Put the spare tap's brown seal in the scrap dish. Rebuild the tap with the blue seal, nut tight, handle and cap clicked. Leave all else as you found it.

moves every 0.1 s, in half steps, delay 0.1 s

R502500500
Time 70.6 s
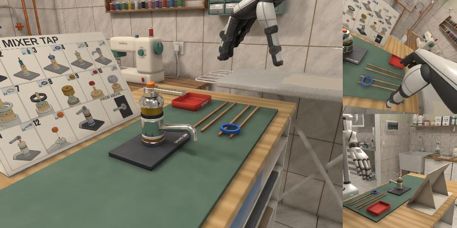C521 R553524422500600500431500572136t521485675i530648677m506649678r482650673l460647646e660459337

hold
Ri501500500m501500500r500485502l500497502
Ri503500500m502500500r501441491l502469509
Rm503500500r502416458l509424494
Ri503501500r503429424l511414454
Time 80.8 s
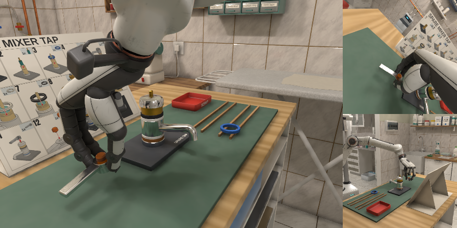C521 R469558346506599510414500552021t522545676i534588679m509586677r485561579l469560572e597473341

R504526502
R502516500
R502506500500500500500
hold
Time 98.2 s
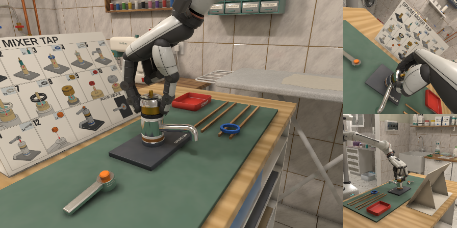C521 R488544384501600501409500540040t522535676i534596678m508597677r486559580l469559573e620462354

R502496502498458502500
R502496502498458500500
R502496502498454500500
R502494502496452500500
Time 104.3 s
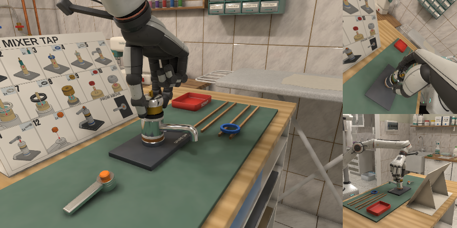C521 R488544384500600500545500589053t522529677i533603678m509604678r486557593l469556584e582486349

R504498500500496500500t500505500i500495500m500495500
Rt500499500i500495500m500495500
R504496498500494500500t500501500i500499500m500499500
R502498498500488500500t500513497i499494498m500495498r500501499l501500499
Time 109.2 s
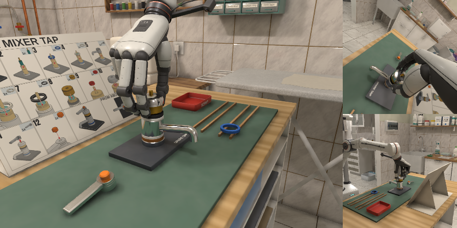C521 R488544384501600500444500417054t522529677i534604678m509603678r486558587l469556579e595478372

R504498498502570504500r500500503
R504496498502566504500r500501502
R504496500502562504500
R504496500504556504500r500501502
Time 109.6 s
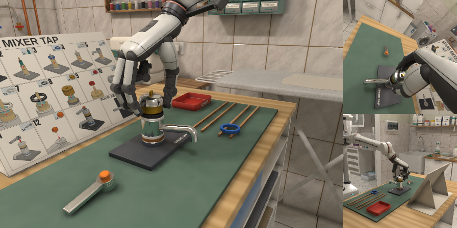C521 R488544384502600499410501456053t522529677i534603678m509603678r486556592l470556584e609467364

R504496498504552502500
R504496498502548502500
R504498500502544502500
R504498500502544500500
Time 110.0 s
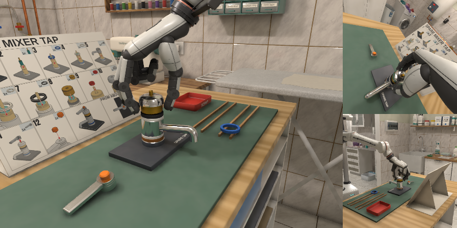C521 R488544384500600499400500496053t522529677i534603678m509603678r486557593l470556584e617463358

R502498498504542500500
R502496498504540500500
R502496498502540500500
R504500500502542500500
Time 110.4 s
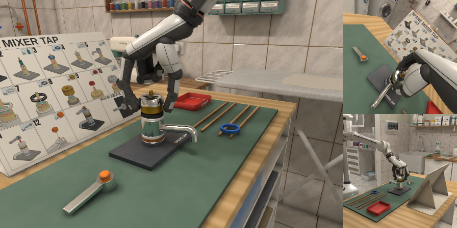C521 R488544384500600499404500528053t522529677i534603678m509603678r486557593l470556584e620462355

R504500500502548498500
R502498500502554498500
R500498500504562498500
R502498500504572498500
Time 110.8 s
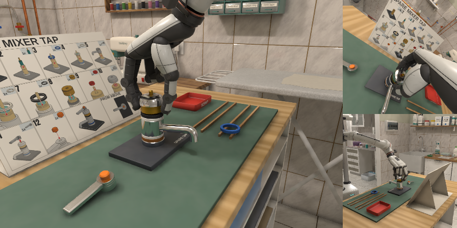C521 R488544384500600498421501561053t522529677i534603678m509603678r486557593l470556584e619462353

R502498500504578498500
R502498500502582498500
R500500500502582498500
R500500500502578496500
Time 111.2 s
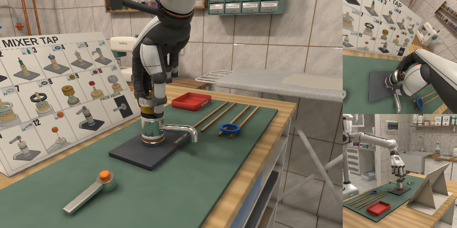C521 R488543384499600499468501595053t522529677i534603678m509603678r486557593l470556584e608467350

R502500500502574496500
R502500500500572496500
R502502500500560496500
R502504500500542496500
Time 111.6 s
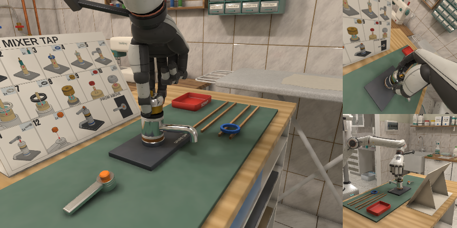C521 R488543384499600500525500597053t522529677i534603678m509603678r486557594l470556584e589478349

R504502498500524498500
hold
R504498500500502498500
hold
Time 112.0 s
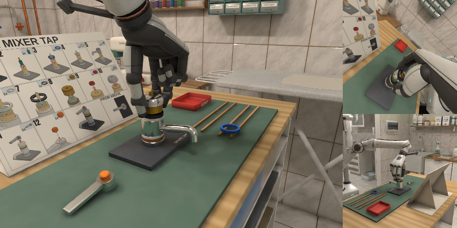C521 R488544384499600500545500589053t522529677i534603678m509603678r486557594l470556584e582485349

hold
R502498500498498500500t500502500i500498500m500499500
Rt500505500i500495500m500495500
R504498500500496500500
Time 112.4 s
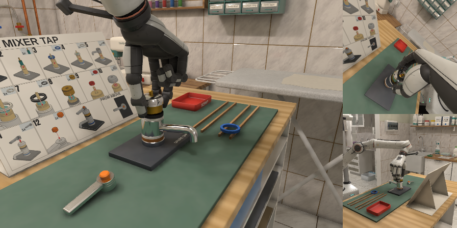C521 R488544384500600500545500590052t522529677i534603678m509603678r486557594l470556584e581486349

Rt499504500i500495500m500495500
R502496500500494500500t499499500i500495500m500495500
R502498500500488500500i500500499m500495500
R504498498500474502500t500507499i500497499m500498499
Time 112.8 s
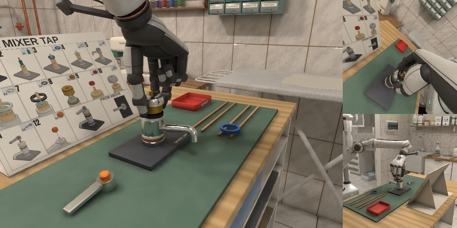C521 R488544384501600500542500591045t521532677i534598678m509598678r486557594l470556584e582485349

R502496498500462502500t502522495i499492498m500493497r499501497l500500497
R502494498500446502500t503533491i498484496m499487494r500500496l501500496
R502494500500432502500t503534490i498482496m499484494r500500496
R504494500500424502500i498482495m500483494r500500496l501501496
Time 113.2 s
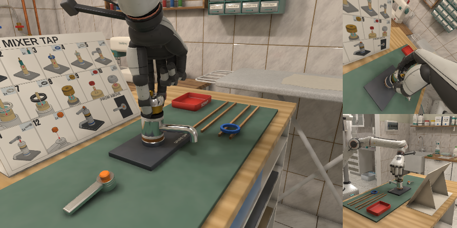C521 R488544384501600500514500599040t521535676i534597678m509596677r486557591l470556582e592477349

R504494500500418504500r500500496
R504494500498414504500r500501496l501501497
R504494500498412504500r500501496l500501497
R504494500498418504500
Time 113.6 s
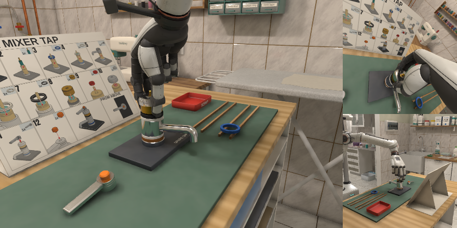C521 R488544384502600500454501589039t522535676i535596678m509596677r486557586l470557578e610466350

R504494498498426504500r499501496l500501497
R504494498498440504500
R504494500498448504500m499484494r499501497l500501497
R502494500498454502500
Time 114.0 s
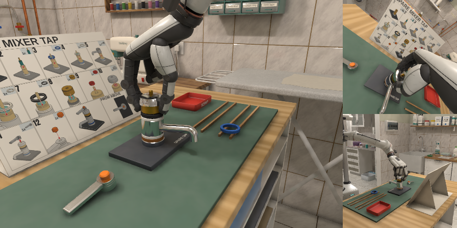C521 R488544384501600501413501550039t522535676i535596678m509596677r486558582l470558574e619462353

R502494500498456502500r500502498l500501499
R502494500498456502500
R502494500498456502500
R504494500496456500500m500485495r499502499
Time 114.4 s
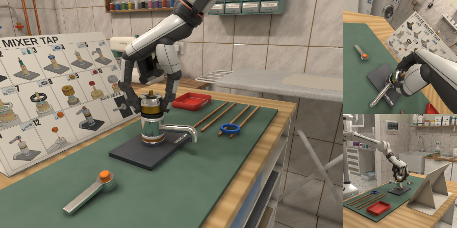C521 R488544384501600501401500516039t522535676i535596677m508595677r486560580l469559572e620462356

R502494500496452500500
R502494500498450502500
R504494500498446502500
R502494500498440500500
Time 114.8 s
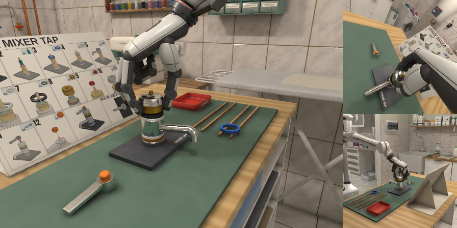C521 R488544384500600501402500480039t522535676i535596677m508595677r485561579l469559572e615464360

R502494500498434498500
R502494500498430498500t501534490
R502494500496428498500
R502494500496426498500
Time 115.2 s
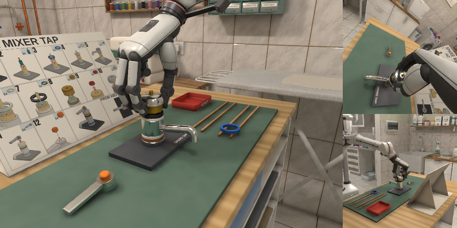C521 R488544384499600501424501435039t522535676i535596677m508595678r485561579l469559572e605470367

R502494500498428498500
R502494500498438498500
R502494500498452496500
R502494500498474496500
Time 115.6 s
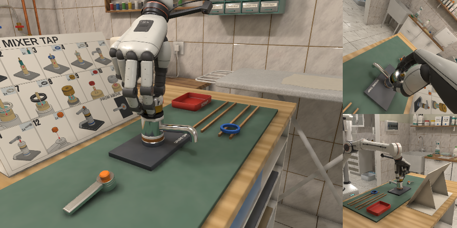C521 R488544384498600500468500405039t522535676i535596677m508595678r485561579l469559572e589484374

R502494500500490498500
R502494500500498498500
hold
Rt500530491i497484496m501487495
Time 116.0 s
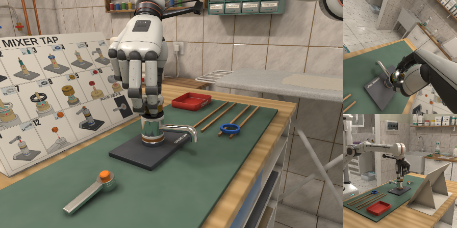C521 R488544384499600500480500402039t522535676i535596678m508595678r485561579l469559572e584490376

Rt500514497i498493498m500494498
R502494500500502498500t500499500i500501500m499500500
R502494500500504498500t500499500m499501500
Rt500499500i500501500m500502500
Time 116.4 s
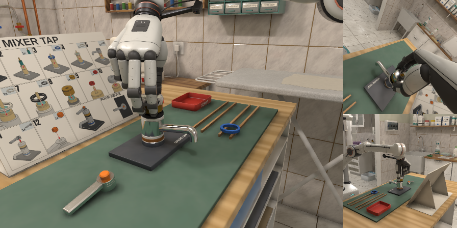C521 R488544384500600499479499402042t523533677i535597678m508596678r485561579l469559572e584490376

R504496500502504500500t500499500i500502500m500502500
R504498500502506500500t500497500i500504500m500504500
R504498500500516500500t499496500i499506500m501506500r500498506l501497504
R504500500500530500500i499504500r500498505l501496505
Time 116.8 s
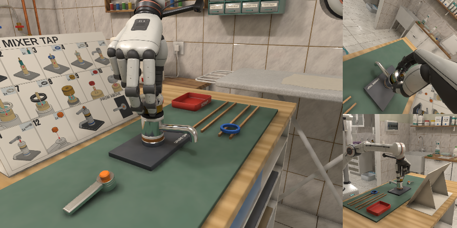C521 R488543384500600500475500403048t523530677i535601678m508599678r485561579l469559572e585489376

R506498500500548500500t499499500r500497510l501497508
R504496500500562502500t499501500r500499506
R504496500502570502500r500500505l501499504
R504496500502572502500r500500503l501500503
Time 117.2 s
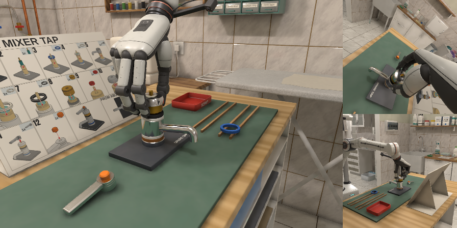C521 R488543384501600499440500420053t521529677i534604678m509603678r486558589l469555581e595478372

R504498498502570504500r500500503
R506498500504568504500l500500502
R506496500504564504500r500499502l500500502
R504496498502556504500
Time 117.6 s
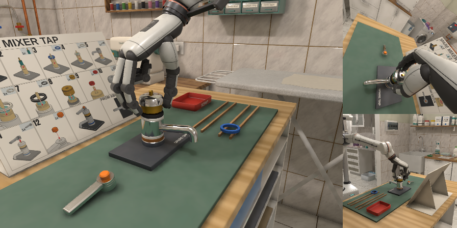C521 R488544385501600499408501461053t521529677i534604678m509603678r486558592l470555584e609467364

R502498498502552502500
R502498500504550500500
R504496498504544502500
R504496498502542502500
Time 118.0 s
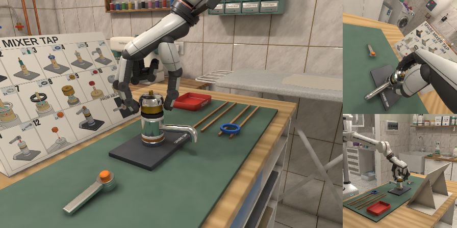C521 R488544385501600499400501499053t521529677i534604678m509604678r486557594l469555585e617463358

R504496500502542500500
R502498500502542500500
R502498498504542500500
R504500498504542498500
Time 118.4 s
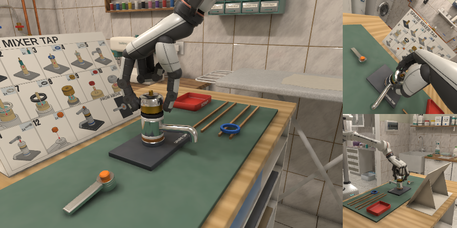C521 R488543384500600499405500532053t521529677i534604678m509603678r486557594l469555585e620462355

R504500498502546498500
R502498500502550500500
R502498502504560500500
R502498500504572498500
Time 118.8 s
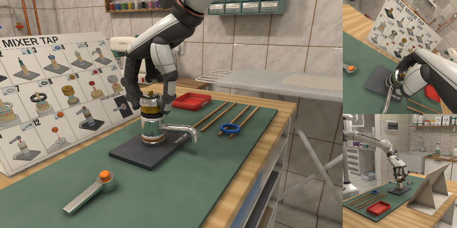C521 R489543384499600499423500564053t521529677i534604678m509604678r486557594l469555585e619462353

R500498500502580498500
R500500500502584498500
R502500500502582496500
R502500500502580496500
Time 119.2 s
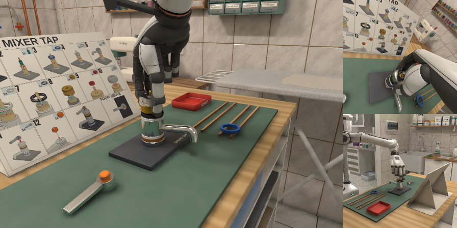C521 R488543384499600499474501596053t521529677i534604678m509604678r486557594l469555585e608466350

R502500500502576496500
R502500500502572496500
R502500500500560496500
R502502500500546496500
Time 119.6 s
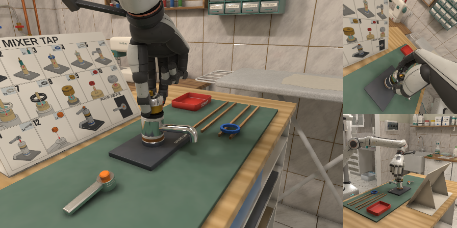C521 R488543384499600500529500596053t521529677i534604678m509604678r486557594l469555585e590478349

R502502500500526498500
R502502500500510498500
R504498500
hold
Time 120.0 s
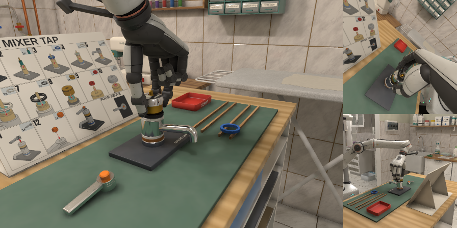C521 R488543384500600500545500589053t521529677i534604678m509604678r486557594l469555585e582486349

Rt500502500i500499500m500499500
Rt500506500i500495500m500495500
R504498500500498500500
R504498500500496500500t500505500i500495500m500495500
R502498500500496502500t500499500i500495500m500495500
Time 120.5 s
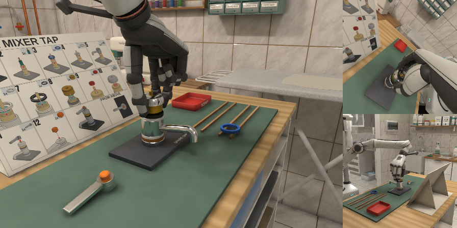C521 R488544384500600500544500590046t521532677i534600678m509600678r486557594l469555585e581486349

R502498500500494502500i500499500m500499500
R504498500500490500500t501511498i499496499m500496498r500500499l501501499
R504498498500480500500t502526494i498491498m500491496r500500496l501501496
R502496500500468500500t503537489i498485496m500485494
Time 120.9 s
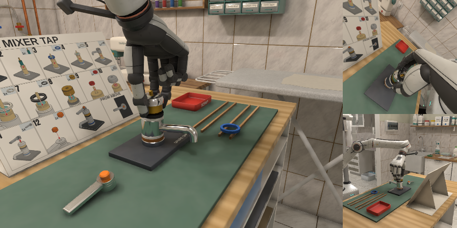C521 R488544384500600500540500592044t522532677i534598678m509597678r486557594l470555585e583484349

R504496502500450500500i498484496m500485495r500500496l501501496
R504496502500434502500t502535489i498483495m500484494r500500496l501501496
R504494502500424502500i498483496r500501496
R504494502500422502500r500501496l500501497
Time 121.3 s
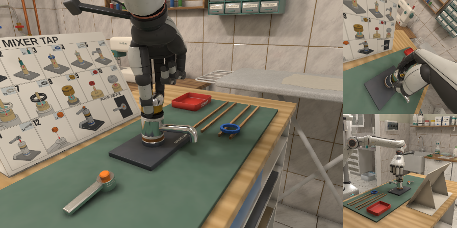C521 R488544384501600500504500600040t522535676i534597678m509597677r486557588l470557580e595474349

R504496502498418504500i498484496r500501496l500501497
R504496500498412504500
R502496500498414504500r500501496l500501497
R502496500498424504500
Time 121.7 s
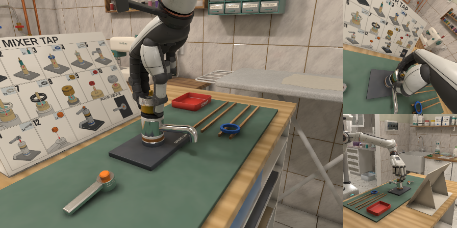C521 R488544384502600500443501582040t522535676i534597678m509597677r486558583l470558576e613464351

R504496500498436504500r500501497l500501497
R504496500498446504500r499502498
R502496502498452502500
R502494502498454502500
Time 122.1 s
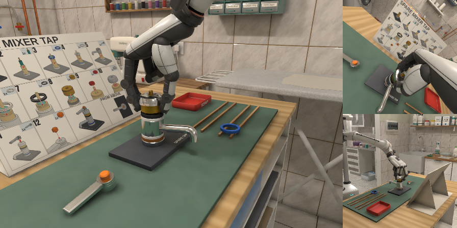C521 R488544384501600501410500544040t521535676i534597678m509597677r486559580l469559572e620462353

R502494500498456502500
R502496500498458502500
R502496500496456500500
R502496500496454500500
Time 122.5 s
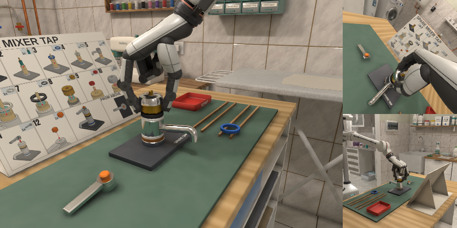C521 R488544384500600501401500511040t521535677i534597678m509597677r485560579l469559572e620462356

R502494500498450500500
R502494500498446500500
R502494500498442500500
R502494500498436500500
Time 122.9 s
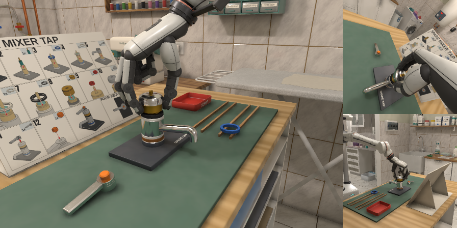C521 R488544385500600501404500472040t521535677i534597678m509597677r485560579l469559572e614465361

R500494500498432500500
R500494500496426498500
R502494500496426498500
R502494498498428498500
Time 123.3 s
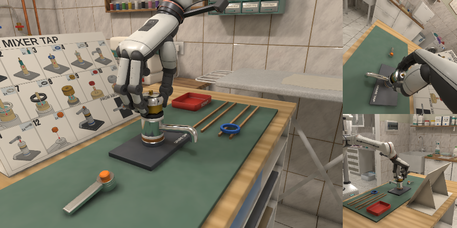C521 R488544385499600501431500428040t522535677i534597678m509597677r485560579l469559572e602473369

R502494498498434498500
R500494498498448496500
R500494498498466496500
R502494498500486496500
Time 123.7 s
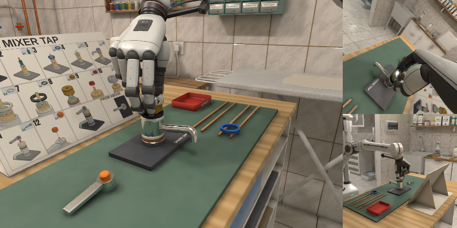C521 R488544385499600500473500404040t523535677i534597678m509597677r485560579l469559572e587487375

R504494498500496498500
hold
hold
R502494498500502498500t500520496i499491498m499491498
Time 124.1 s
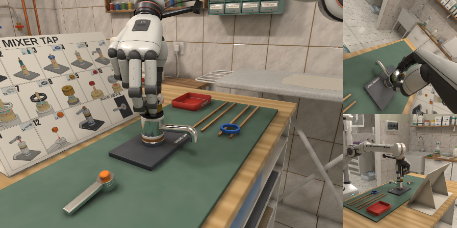C521 R488544385499600500480500402040t523535677i534597678m509597677r485560579l469559572e584490376

R502494498500504498500t500502500i500499500m500499500
Rt500499500i500501500m500501500
R504494500500504500500t500499500i500502500m500502500
R504496500500506500500t500500499i500503500m500502500
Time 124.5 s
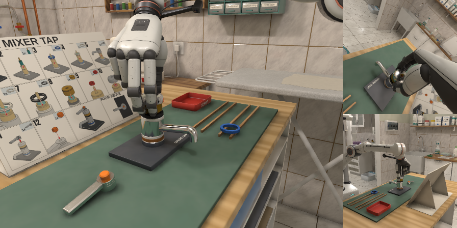C521 R488543384500600500479500402044t523532677i534598678m509597678r485560579l469559572e584490376

R504498500500508500500t500499500i500503500m500503500
R504498500500520500500t500496499i500505500m500505500r500498503l500499502
R504498500500534500500t499497500i499503500r500498509l501497508
R504496500502552500500l501498505
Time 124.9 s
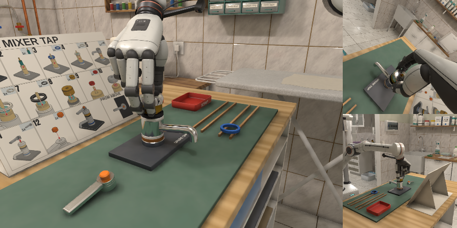C521 R488543384500600499470500404050t523530677i534602678m509601678r486559580l469559572e587487375

R504498500502566500500t499500500r500499505l502497505
R506496498502570502500t499501500r500500503l501498504
R504496500502570504500r500500503
R504496500502570504500r500500503
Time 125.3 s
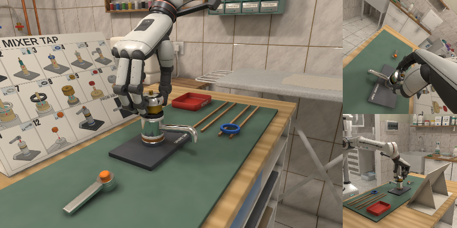C521 R488543384502600500432501427054t522528677i533604678m509604678r486557589l470555580e600474369

R504498500502566504500r500500503l500500502
R504498500504560504500r500500503
R504496498504554502500l500501502
R504496498502552502500
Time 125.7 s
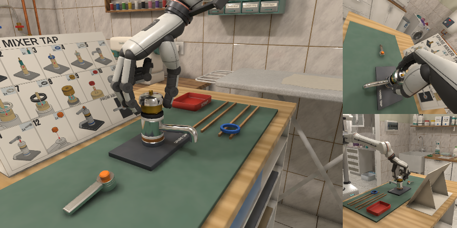C521 R488543385501600499405501469053t521529677i533604678m509604678r486557593l469555583e613465362

R504496498502548502500
R504496500504544502500
R502498500504542500500l501500500
R502498500504542500500
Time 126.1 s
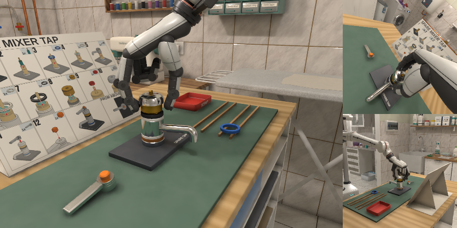C521 R488543384500600499400500506053t521529677i533604678m509604678r486557594l469555584e619462357

R502498498502542500500
R504496498502542500500
R504498500502542498500
R502498500502546498500
